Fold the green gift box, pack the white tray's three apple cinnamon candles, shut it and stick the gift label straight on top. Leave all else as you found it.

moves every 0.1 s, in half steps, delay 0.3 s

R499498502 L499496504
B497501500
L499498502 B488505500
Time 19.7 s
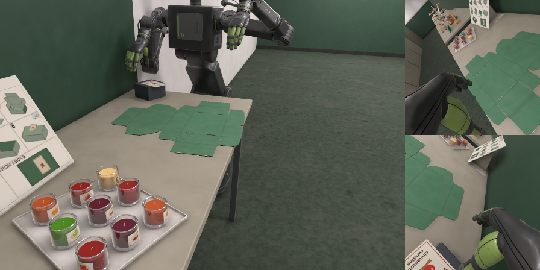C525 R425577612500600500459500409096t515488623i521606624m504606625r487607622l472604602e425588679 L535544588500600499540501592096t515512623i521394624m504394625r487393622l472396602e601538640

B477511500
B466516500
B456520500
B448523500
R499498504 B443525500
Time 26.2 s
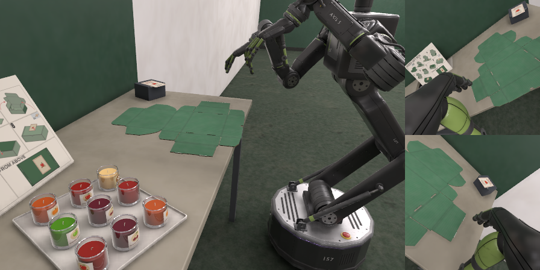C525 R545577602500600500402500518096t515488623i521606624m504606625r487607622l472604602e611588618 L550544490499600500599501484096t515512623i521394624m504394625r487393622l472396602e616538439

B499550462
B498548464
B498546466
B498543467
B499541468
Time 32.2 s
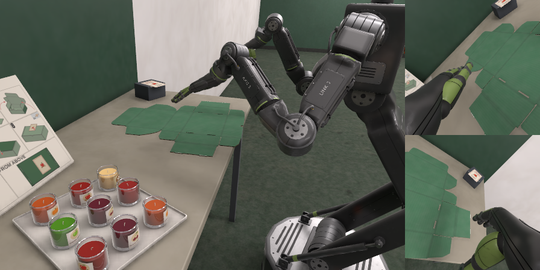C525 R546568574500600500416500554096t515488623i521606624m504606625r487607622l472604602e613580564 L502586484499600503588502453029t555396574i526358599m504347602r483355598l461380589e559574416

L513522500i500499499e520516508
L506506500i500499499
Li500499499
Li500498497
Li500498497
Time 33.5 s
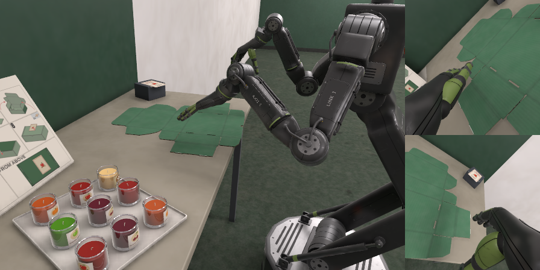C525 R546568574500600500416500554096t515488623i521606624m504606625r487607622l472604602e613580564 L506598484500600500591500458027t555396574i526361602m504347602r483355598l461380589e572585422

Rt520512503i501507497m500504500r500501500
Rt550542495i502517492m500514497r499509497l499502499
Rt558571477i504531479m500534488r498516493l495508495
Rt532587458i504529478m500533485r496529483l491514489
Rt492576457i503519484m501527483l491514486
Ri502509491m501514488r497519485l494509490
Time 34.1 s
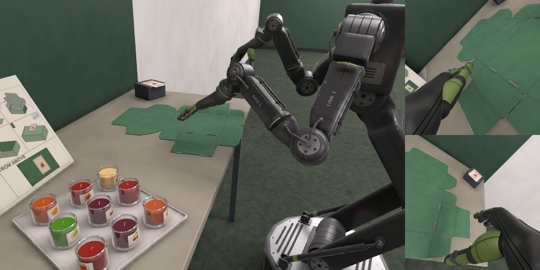C525 R546568574500600500416500554082t566527618i523622616m504624622r486616619l470607601e613580564 L506598484500600500591500458028t555396574i526360601m504347602r483355598l461380589e572585422

Rt481519490i501505495m500508492r499509491
Rt490506498i501503496r499505494l498503496
R502498501i500500499
R496502501502496501500t498501499i500500499
R481508501506484500500t501500500i500504495e503496518
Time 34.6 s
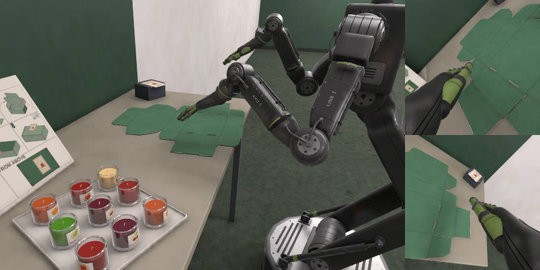C525 R546568574500600500416500554029t557603575i526641601m504653603r483644599l462619590e613580564 L506598484500600500591500458028t555396574i526360601m504347602r483355598l461380589e572585422

R466518500509472498500t500500499e505492537
R451530502511460497500i501505494e508486550
R444544506511454497500e511482562
R447558511507450496500e516478570
R454568520501454496500e521474575
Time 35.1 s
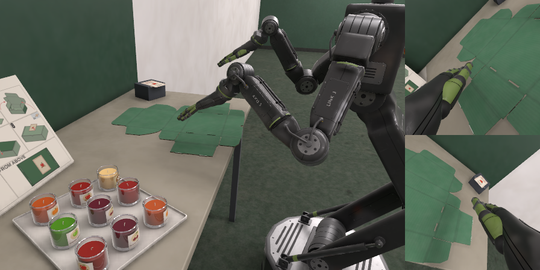C525 R539572575501600507407498537028t555604574i526640601m504653602r482645597l461619590e614578571 L506598484500600500591500458028t555396574i526360601m504347602r483355598l461380589e572585422

R465572533495460496500e525470577
R477570547490470499500e527468571
R488560555487480500500i500499500e529470563
R495546557487490502500e525472554
R501534552489496503500i500503496e521478540
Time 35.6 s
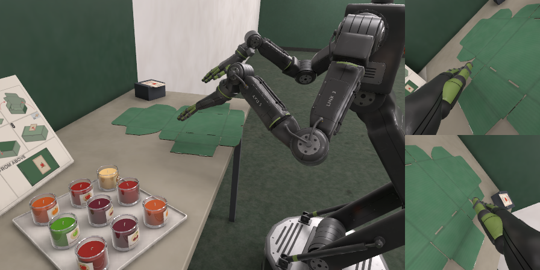C525 R527590581502600508400502499028t555604574i527641600m504653602r482645597l461619590e619570590 L506598484500600500591500458028t555396574i526360601m504347602r483355598l461380589e572585422

R501518538493500504500l499503497e515484526 L502496501
R502508520e509492513
hold
Rl500502497
Rl500502497
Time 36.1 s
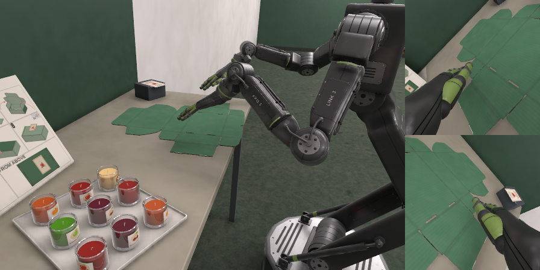C525 R526599592500600500400500494028t555604574i526640601m504653602r482645597l460621588e624565599 L506598484500600500591500458028t555396574i526360601m504347602r483355598l461380589e572585422

hold
hold
hold
R504496501
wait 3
R487530502499502504500 L489524501501498502500
R469564505500502506500 L476552503503496505500
R463584505500504506500 L467572505503496505500
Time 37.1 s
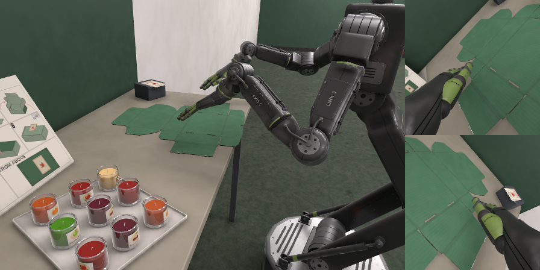C525 R526598592500600500400500494028t555604574i526640601m504653602r482645597l461621587e624565599 L506598484500600500591500458028t555396574i526360601m504347602r483355598l461380589e572585422

R463580504500504508500 L463576504503496505500
R477566501 L474564503503496505500
R491546502 L487546502
R499536502 L496534501
R504532499 L500530500
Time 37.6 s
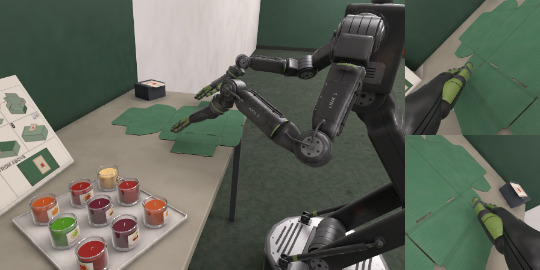C525 R518616594496600499400496497028t555604574i526640601m504653602r482645597l461621587e619569591 L498614485497600502592503461028t555396574i526360601m504347602r483355598l461380589e576588424

R516522496 L504528501
R533516493501502498500i501502497 L508526500
R551508490500502492500 L520516498i501498497
R562502488500502487500i501497503m501498502 L531510493497502495500i501499498
R569498487501504484500i502499500m501497503 L544500486493508488500i501504503m501502503
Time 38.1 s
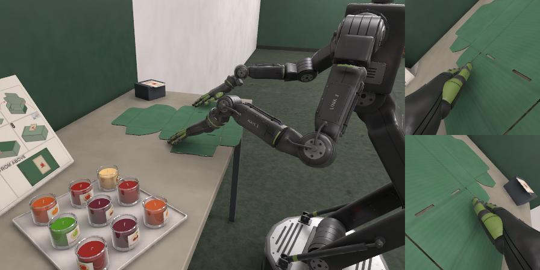C525 R518623593493600500400493497031t555604574i525644597m504655600r482645597l461622587e622572590 L497623485495600503592506462029t555396574i526358599m504346601r483355598l461380589e579589425

R571496486499504481500i502496503m501496504 L552494480491512483500i502501500
R569498485499504483500i502500499 L553492478491514483500i501504503m501504505
R560500487501502484500i501499498 L548494481491514483500i502501499
R540502491500502487500i501500497m500497504 L531498488i501504503m501505506
L516504494497504491500i502500498m501504505
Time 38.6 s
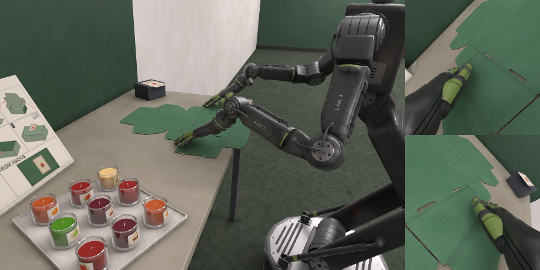C525 R534621590500600500400500500031t555604574i527643597m504655599r482645597l461622587e634576595 L506622482499600500590501457031t555396574i526356596m504344599r483355597l461380589e582587418

Ri501502496 Li501499497
Ri500500501m500495507l499502497 Li501499495l500498497
Ri499501500m500494508 Li501499495 B499500500
Ri499501501m500493508 Li501499496 B491497500
Ri499499503 Li500501500m501506507 B478494500
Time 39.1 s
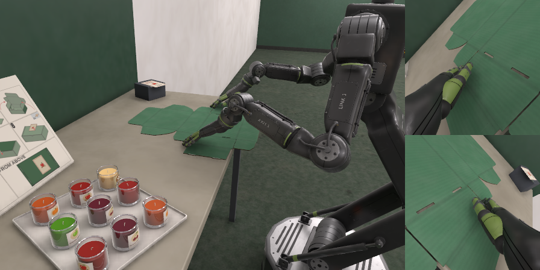C525 R540621589504600500400504502032t555604574i528645593m504657597r482645597l461622587e637577595 L510621480503600498588496452031t555396574i527356596m504344599r483355597l461380588e583586416

Rr500499501 Li499501503 B468491500
Rm501491511 Li499502504m501509510r500502502 B468492500
Ri500497503m501490511 L511502497m500509510r500502502 B479495500
Rm501490510 Li500502503m500510510
Ri500500501 Li500501502m500509509
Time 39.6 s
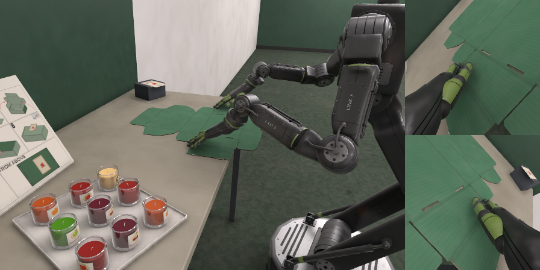C525 R549621586504600500400504502032t555604574i527645595m504656598r482645597l460622587e649577592 L520621477504600498588496452032t555396574i527355594m505343598r483354596l461380589e594586412

Ri500501499m501493507 Li500500501r500499499
Rm500493507 Li500499500m500508508
Lm499508508
Rm499494507
Rm499494507 Lm499508508
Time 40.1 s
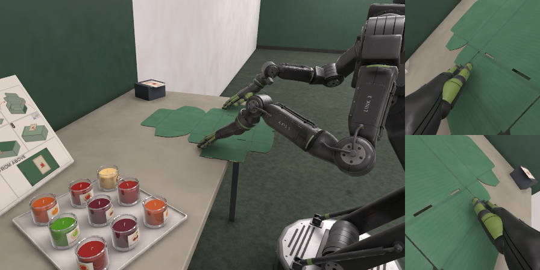C525 R552620585502600500400502502029t555604574i527643597m506651604r482644597l460622587e650577592 L523621476503600499588497452028t555396574i527357597m505348603r483355597l461380589e596586412

Rm499495506
hold
R498500501500500500500m499495505 L498500501500500500500
R499484502500498500500 L498482501500502500500m499507508
R506460502499494496500m499495505 L498458499497506495500
R523454486499490496500m500499501 L494446513493518489500m499503503
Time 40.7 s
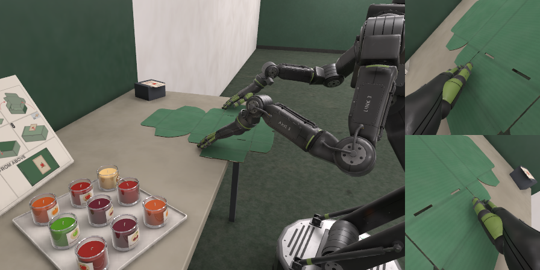C525 R553620585502600500400502502030t555604574i527644596m505653603r482644597l460622587e650577591 L524621476503600499588497452029t555396574i527356597m505348603r483355597l461380589e596586412

R550468461500486500500m500504495 L490452539486530485500m500494494
R574488441499482502500m500506494 L488462559481536482500m500493492
R587496428498480501500 L483468570479540479500m501494493
R590500423498480501500m500502498 L480474573481540480500
R591502419498480501500 L477478575482538482500
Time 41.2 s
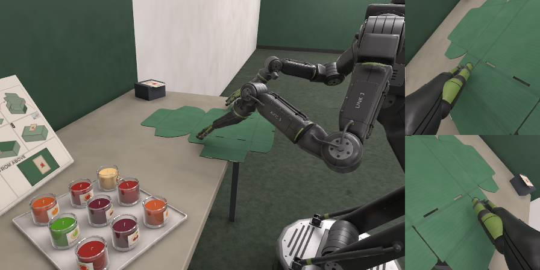C525 R557613581502600501400502494028t555604574i527644596m504649607r482644597l460622587e654576594 L522612480507600493580490441026t555396574i527356597m504353609r483355597l461380589e585583413

R591502419499478502500 L482492559486530485500
R591500419499478502500 L486510538490520491500
R589500420498480501500 L492526520495512496500
R588500418498480501500 L495534509498506499500
R583506419499480502500l500501498 L499528504
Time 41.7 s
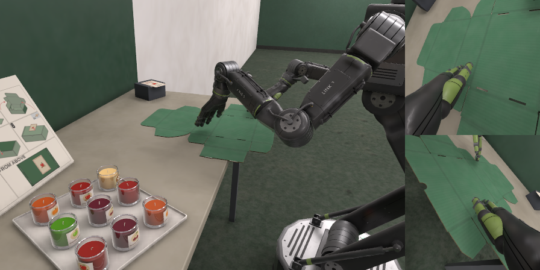C525 R583613558499600500404499474030t555604574i527644596m504653602r482644597l460622587e677579594 L517607498519593470551464422029t555396574i527356597m505347602r483355597l461380588e561575437

R577514419499480504500l500502497 Lm499500500
R552538426497486503500l500502498 L501514498m499500501
R520570433496492505500l499503497 Lm500500501
R489584440496498505500l500502498 L501510498m500501502
R467578444496500505500l500502497 Lm500504505
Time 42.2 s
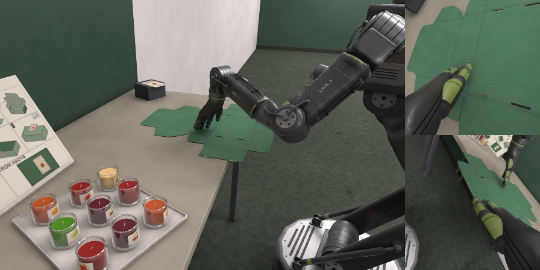C525 R604616536496600499410496457030t555604574i527644596m504653602r482644597l460622587e690581589 L516612500518594470548465419030t555396574i527356597m504345599r483355597l461380588e562576438

R444552452
R422522462l499500500 Lm500505506
R424488475l500498502 Lm500506507
R445464488l500498502 Lm500506508
R467442498 Lm500507508
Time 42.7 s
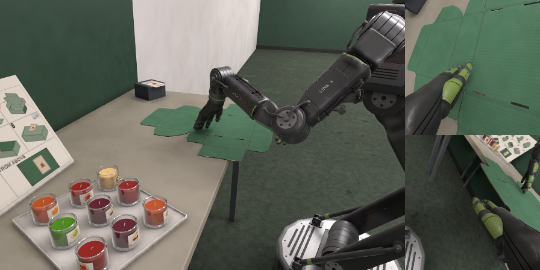C525 R597634521493600497411492455030t555604574i527644596m504653602r482644597l460625583e682591575 L515612501517594470548466419031t555396574i527356597m504343598r483355597l461379588e562576438

R480424502 Lm500506507
R484414506 Ll499498497
R482406505 Lm500507508
R475404507l500501499
R465408510 Lm500508509
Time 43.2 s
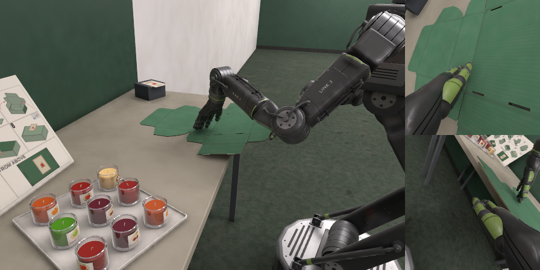C525 R585621519493600496411492456030t555604574i527644596m504653602r482644597l460622586e670592574 L515612501517594471548466419031t555396574i527356597m504344599r483355597l461379588e562576438

R457414512
R452420515 Lm500509510
R447430515e424468510
R445438517e425454525 Lm500509510
R447446515e432450530 Lm500510510
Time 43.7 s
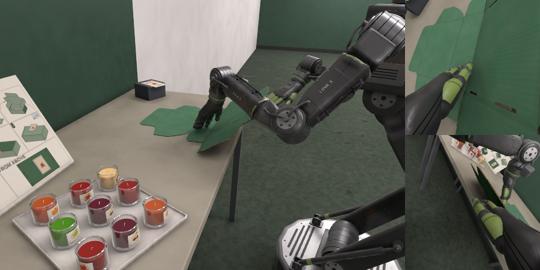C525 R577597521493600496411492455030t555604574i527644596m504653602r482644597l460623585e651588575 L515612501517594471548467419031t555396574i527356597m504344599r483355597l461380588e562576438

R452454515e442448533
R467468511l499501498e462460528 Lm499510511
Re485480514 Lm499510510
R499496502 Lt502501500m499510510
Rl498501499
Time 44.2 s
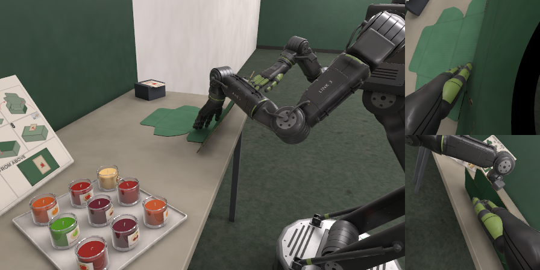C525 R563583525493600496411492455030t555604574i527644596m504653602r482644597l461622586e634575582 L515612501517594471548467419029t554395574i527356597m505346601r483355597l461380588e562576438

Lt503502501m498510510
R517510499 Lt503501501
R544532501l498502498 Lt502501501
R568558504l498502497 Lt502501500
R581576508l498502498
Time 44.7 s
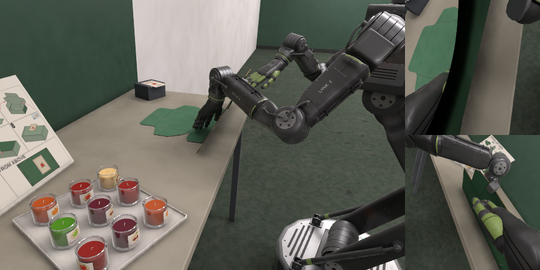C525 R562582525493600496411492455030t555604574i527644596m504653602r482644597l461622586e634575582 L515612501517594471548467419029t553395574i527356597m505346601r483355597l461380588e562576438

R581588514 Lm499510511
R575596523
R562596529 Lt499499500m500511511
R546590533l501499501
R546574533499498502500l502499502
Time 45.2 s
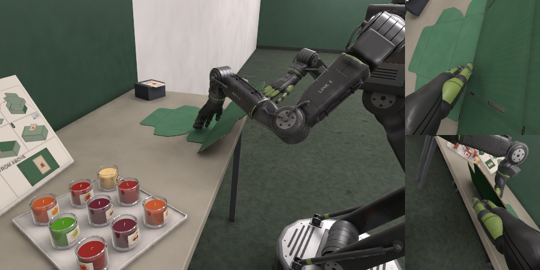C525 R581601528492600496411491455030t555604574i527644596m504654602r482644597l459624583e662583587 L515612501517594471548467419031t556397574i527356597m504346601r483355597l460379588e562576438

R559556533499496504500
R573526526496494507500l501499501 Lt501500500
R583496521493490510500l500501499
R559460512488488517500l500500499 Lt499500500
R515426500482486526500l500499500 Lt497499500
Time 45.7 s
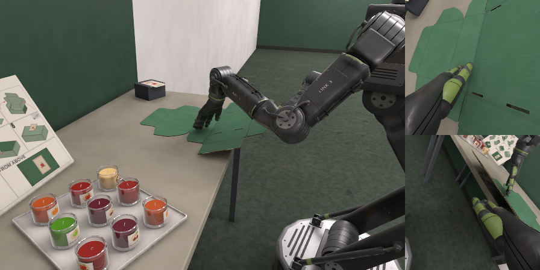C525 R596621536490599495412489453030t555604574i527644596m504654602r482644597l460623585e687578593 L515612501516594471548467419030t555396574i527356597m504347602r483355597l460379588e562576438

R466418494481488528500l500499501
R431430492485496521500 Lt499499500m501511510
R406458492491506510500 L503494490t501500500
R390486496496516499500 L505468491
R384504498500522492500 L500446487t501500500m501510510
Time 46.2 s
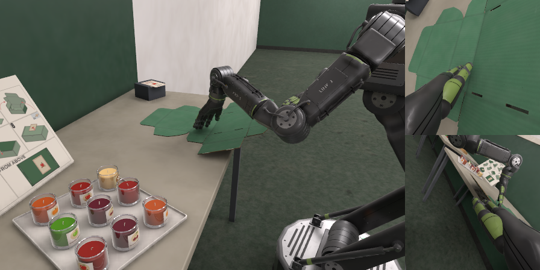C525 R600606537472594481422466447030t555604574i527644596m504654602r482644597l460623585e692568602 L515612501517594471548467419029t554395574i527356597m503346602r483355597l460379588e562576438

R384510496503524490500 L496434480499500502500t502501500m501500500
R397520494503522490500 L489436455505504510500t499500500m500493493
R417532490503520490500 L478444420514506517500m500490491
R435544487502516492500 L464458399518510524500t499500500m500494494
R446554486502514492500 L449472393520512531500m500496496e538486401
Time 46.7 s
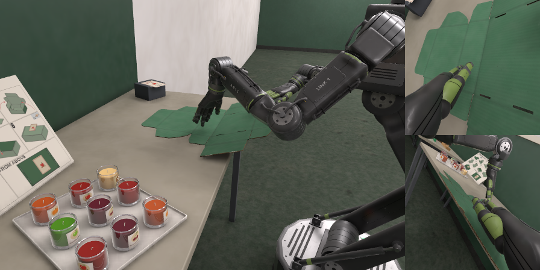C525 R570605537472595483414468461030t555604574i527644596m504654602r482644597l460623585e667582590 L514601498516594470548466419025t557396574i527356597m505356611r483355597l460379588e559573434

R459556490504512495500 L428506405519514535500t501500500e545496422
R473550494503510497500 L408546424516514536500
R488544498501506498500 L409564443511512533500
R499540502 L425556458508508530500
R506538502500500500500 L453536477504504520500t501500500l500498497
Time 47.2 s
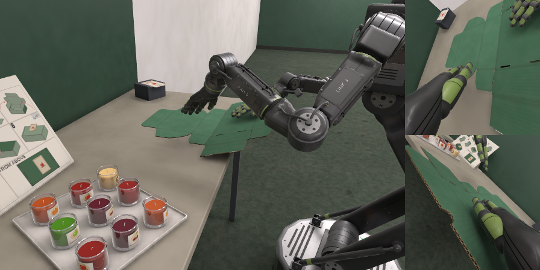C525 R555618534478597488407475473030t555604574i527644596m504654602r482644597l460623585e655587579 L499596473488598486544492410030t556396574i527356597m505346602r483355597l460379588e568571412

R508538502m500500499 L481514492502502509500
R508536502m501500500 Lt499500500
R511542503 Lt497499500
R510538503i500499502m500497504r500499502 Lt496499500
R510532503i500498503m500496505r500498503 Lt499499500
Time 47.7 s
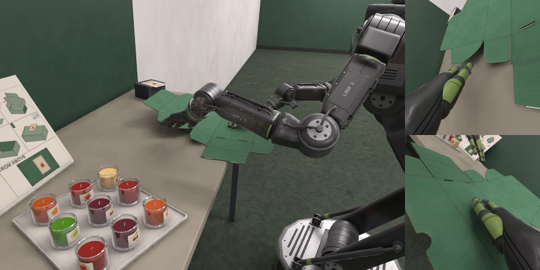C525 R554628534477597488407475474031t555604574i527644596m504656599r482646595l460623585e657589576 L484606465470595492539504408030t557397574i527356597m505346602r483355597l461379588e570572412

Ri500496505r500496505
Ri500494507r500494508
Rm501491511r500492510 Lt501500500
Ri500494508m501490512r500491511l500497504
Ri500494507m501489513r500493509l500497504
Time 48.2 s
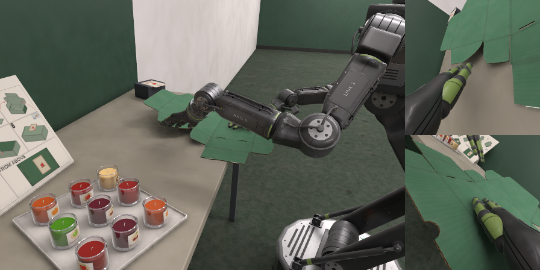C525 R554630534472595488408470475035t555604574i527647592m504659594r482650591l460625582e659590575 L484606465470595492539504408029t555396574i527356597m505346602r483355597l461379588e570572412

Ri500492509m500488513r500492510 L499498504t501501500
Rm500490511r500491510l500498502
Rm501490511r501490511l500498502 Lt499500500
Ri499493508m501488513r501490511 Lt499500500
Ri499492508m501488514r501490511l500497503
Rm501489512r501489511 L497504503499502502500
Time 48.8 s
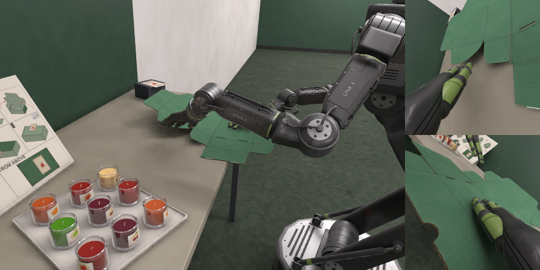C525 R553630534471595488408469475032t555604574i527645595m504657598r482648594l460623585e659590575 L484606465470595492539504408030t556397574i527356597m505346602r483355597l461379588e570572412

Rm501487513r501489511 L484526510496506507500
Ri499493508r500489511 L471548518494510513500
Ri499492508m501487513l500499501 L465556527495514515500
Ri500493507r501489511 L464552537500516515500
Rm501487513 L461538553505516512500
Rm501487514 L461522567510516507500
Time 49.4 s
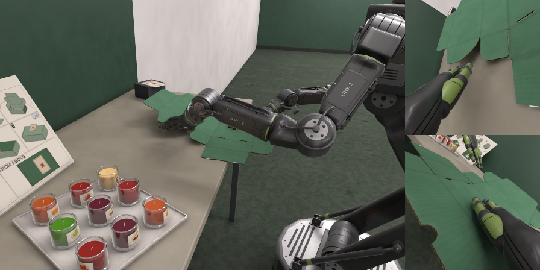C525 R553629534471595488409468475030t555604574i527643597m504655600r482646596l460621586e659590575 L479613468464593491534504406030t555396574i527356597m505346602r483355597l461379588e568574417

Ri499493507r501489511l500499500 L466508577518514503500
Rm501486514l500500499 L476498578524510497500
Rr501489511l500499500 L496484574535506488500
Rl500500501 L518470566544504480500
Rm500486514r501489511 L538456560545506474500i500502502
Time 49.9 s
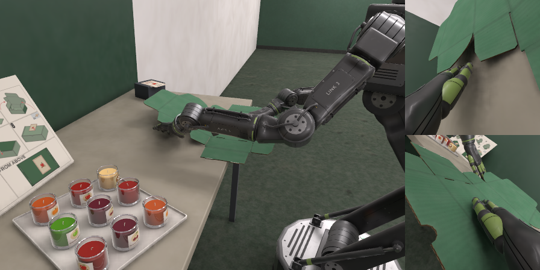C525 R553629534470595488409468475030t555604574i527643597m504655601r482645597l460621586e659590575 L469621485458590505520515403030t555396574i527356597m505347602r483355597l461379587e560574434

Rm500487513l500501500 L552444556544512472500
Rr501489511l500501499 L558440551541522475500i500501501
L562444544536534479500t498499500i500499498
Ri500494507l500501499 L564452530521544487500i500498498
Rm502486513 L568460517503550490500t501500500
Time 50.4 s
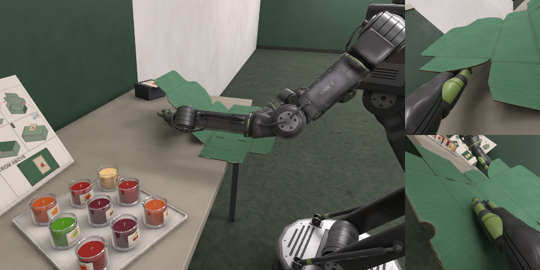C525 R553629534470595488409468475030t555604574i526642598m504654601r482645597l460622586e659590575 L477611503479587544519548414029t555396574i527358599m505346602r483355597l461379587e560576440

Ri500495506r501489512 L570472496483548488500t501500500
L570482484467540486500
Rm502485514r501489511 L566490476455528484500t503500499l499498497
Ri499494506r501488511 L559494476453516484500t505501499
Rr502486513 L558500476455506484500t507502499
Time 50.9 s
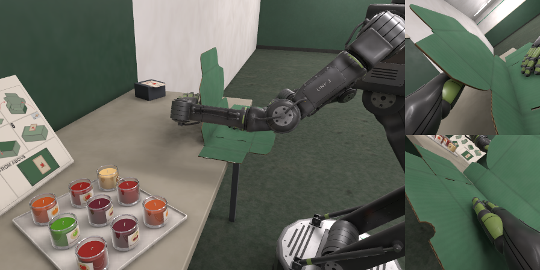C525 R553629534470595488409468475030t555604574i527643598m504654601r482645597l460623585e660590575 L496601507510586550492551414029t551395575i527356597m505346602r483355597l461378587e556571441

Rr501489511 L559506476458502485500
Ri500495505 L565514480469498491500t506502500
Ri500496504 L566520482481498494500
Rm502485514r501490510 L557524486488498498500
L543522490492498500500t503502501
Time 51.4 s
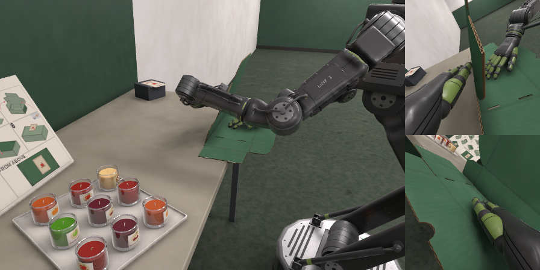C525 R553629534470595488409468475029t555604574i527642598m504654601r482645598l460623585e659590575 L511601500526596514487518402029t555395574i527356597m505346602r483355597l460379587e556570435

L523512494494498498500t502501501
Ri500496504r501490509 L502500501498500499500t501501501
L474484509506502502500
Ri500497503m502484515r502490510 L452474515510504503500t501501501
L433472520511502503500t500500501
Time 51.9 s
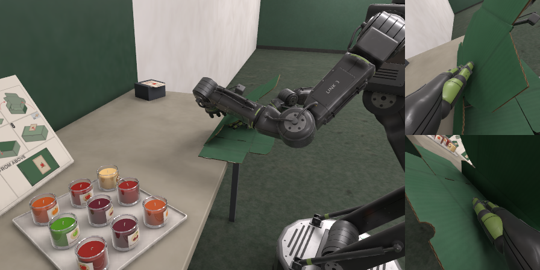C525 R553629534470595488409468475030t555604574i527643598m504654601r482645597l460623585e659590575 L524606496529596502490506401031t558397574i527356597m505346602r483355597l460379587e562574428

L423480525511500503500t499500501
L423496525505492504500
Rm502483516r501489511 L434514518499484504500t499499500
L459528492499472502500
Ri499497503 L484534462505462497500t501500500
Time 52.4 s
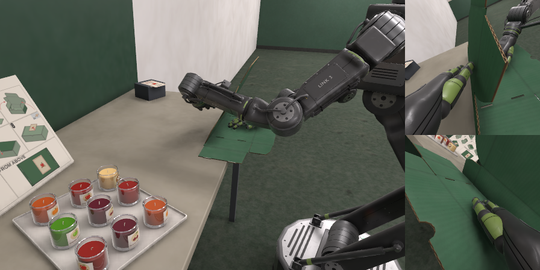C525 R553629534470595488409468475030t555604574i527643597m504654601r483645597l460623585e659590575 L508601501527596511489514402031t557397575i527356597m505346602r483355597l460379587e553567439

Rm501482516 L499536435507456492500t499500500
L504534424507456485500
Ri499497504m501482517r501488511 L508530427503458482500
Rm502482517 L511526436499458481500
L524518457491458481500
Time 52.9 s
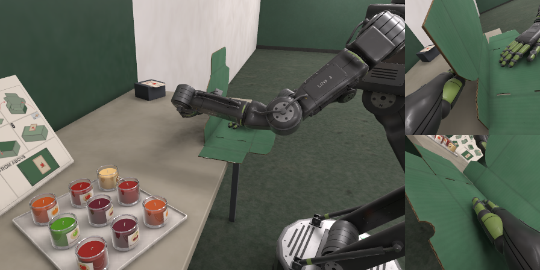C525 R553629534470595488409468475030t555604574i527643597m504654601r482645597l460623585e659590575 L500609493527594522520516403030t555396575i527356597m505346602r483355597l460378587e560572430

L532510478484460478500
Ri500498502r502488511 L530504490483468480500
L522504496488478486500i500503503
L511502499494490494500i500503503
Rr502488512 Li500502501
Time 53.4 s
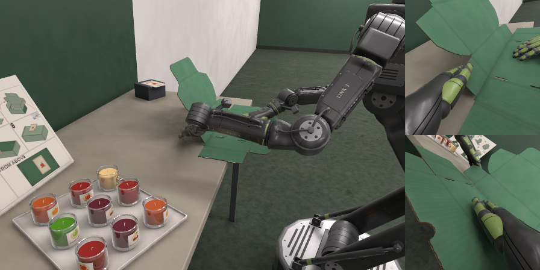C525 R553629534470595488409468475030t555604574i526643598m504654601r482645597l460623585e659590575 L506614481534590527557504418030t555396575i527356596m505346602r483355597l460378587e570576417

Li501499498
Rm502481516 L501500502500500500500
Ri500498502
R515534500r501488511
Rm502481517 L504498499500502500500
